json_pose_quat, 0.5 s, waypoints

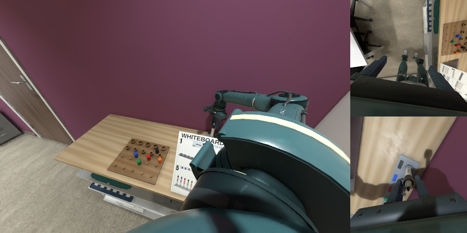R 241 -689 136, 1 1 -100, 87 -50 0, 34. L 393 140 443, 0 0 -100, 0 -100 0, 110. Base. Head -52 36. Camera 83 -69 631, 50 -64 -59, -79 -62 0
{"right": {"position": [0.241, -0.689, 0.136], "rotation": [0.001, -0.865, -0.501, -0.004], "gripper": 0.034}, "left": {"position": [0.393, 0.140, 0.443], "rotation": [0.000, 1.000, 0.001, 0.001], "gripper": 0.110}, "base": [0.000, 0.000, 0.000], "head": [-0.907, 0.629]}

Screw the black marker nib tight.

{"right": {"position": [0.241, -0.689, 0.135], "rotation": [0.001, -0.878, -0.479, -0.005], "gripper": 0.020}}
